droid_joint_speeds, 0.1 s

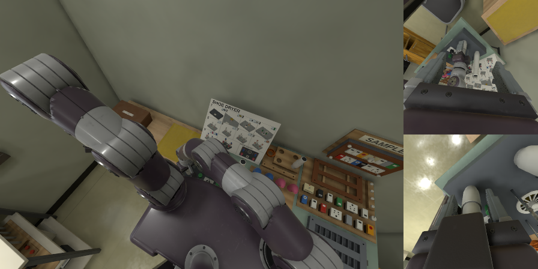R joints -67 73 18 61 0 28 3, 246 242 101, 0 0 -100, 90 -44 0, 60. L joints 85 15 29 109 22 49 -158, 144 436 353, 25 -37 -90, 82 57 -1, 94. Torso joints 895. Base. Camera 2 35 976, 47 24 -85, 45 -89 0

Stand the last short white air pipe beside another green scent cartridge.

[0.00, -0.42, 0.07, 0.31, 0.00, 0.03, 0.00, 0.36, 0.00, 0.00, 0.00, 0.00, 0.00, 0.00, 0.00, 0.00, 0.001, 0.000, 0.000, 0.00]
